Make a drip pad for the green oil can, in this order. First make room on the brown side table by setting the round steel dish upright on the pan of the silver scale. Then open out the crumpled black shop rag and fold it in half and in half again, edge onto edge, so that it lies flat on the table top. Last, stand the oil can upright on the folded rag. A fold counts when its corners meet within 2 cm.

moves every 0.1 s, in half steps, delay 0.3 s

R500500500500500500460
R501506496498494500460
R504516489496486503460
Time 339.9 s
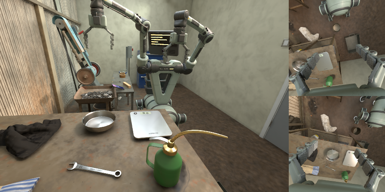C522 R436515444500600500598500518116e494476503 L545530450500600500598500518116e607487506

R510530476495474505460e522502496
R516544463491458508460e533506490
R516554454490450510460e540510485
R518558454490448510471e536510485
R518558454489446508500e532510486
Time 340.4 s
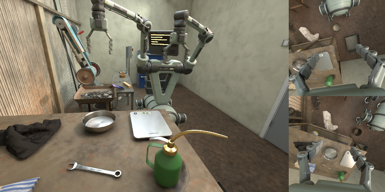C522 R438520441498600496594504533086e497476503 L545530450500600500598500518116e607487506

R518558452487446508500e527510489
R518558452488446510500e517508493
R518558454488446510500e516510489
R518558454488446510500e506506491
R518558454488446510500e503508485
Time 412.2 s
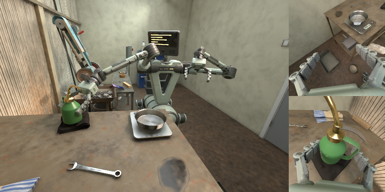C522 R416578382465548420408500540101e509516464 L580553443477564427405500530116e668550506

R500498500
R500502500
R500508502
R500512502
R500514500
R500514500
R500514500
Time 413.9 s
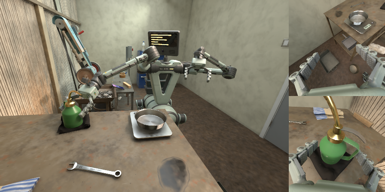C522 R416583382465548420408500540116e510520463 L580553443477564427405500530116e669551506

R500500500500500500460
R500500500500500500460
hold
R500500500500500500460
R500500500500500500460
R500500500500500500490
R500500500500500500490
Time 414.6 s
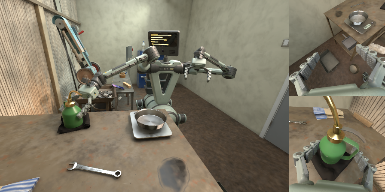C522 R416583382465548420408500540101e510520463 L580553443477564427405500530116e669551506

R500500500500500500490
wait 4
R500486500
R500474498e495478509
R496472489e489480506
R493482483e486492500
R494500487e489504496
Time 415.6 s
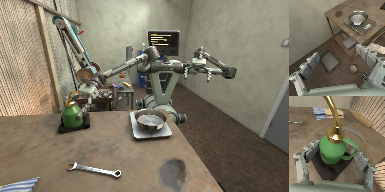C522 R416583382465548420408500540101e510520463 L580553443477564427405500530116e669551506

R499512494e495510495
R500518500498500500500
R500518500498500500515
R500510500
hold
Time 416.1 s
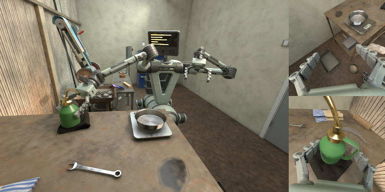C522 R415581379465548420408500540101e507518463 L580553443477564427405500530116e669550506

hold
hold
hold
hold
hold
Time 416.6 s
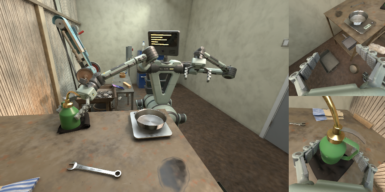C522 R415583379464547419408500540106e507521462 L580553443477564427405500530116e669550506

hold
hold
hold
R507492515
R514482532
R521468547
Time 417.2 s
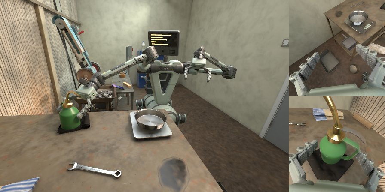C522 R415583379464547419408500540116e507521462 L580553443477564427405500530116e669550506

R525462559e534456529
R528458564
R530454566
R531444570e539448548
R531438570e536442555
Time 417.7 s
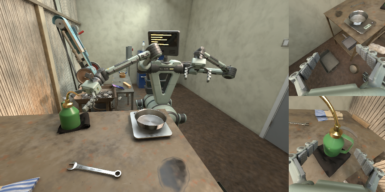C522 R419577389464547419409500540116e514514466 L580553443477564427405500530116e668550506

R524450557
R515468536
R507486517
hold
hold
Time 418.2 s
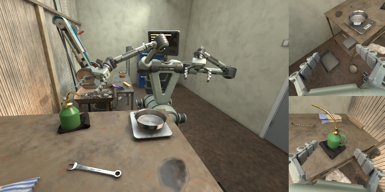C522 R427562407464547419408500540116e525502478 L580553443477564427405500530116e669550506

hold
hold
hold
hold
hold
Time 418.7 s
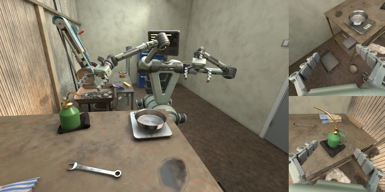C522 R428561409464547419408500540116e526500480 L580553443477564427405500530116e669550506

hold
hold
hold
hold
hold
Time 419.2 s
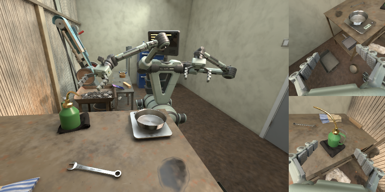C522 R428561409464547419408500540116e526500480 L580553443477564427405500530116e669550506

done
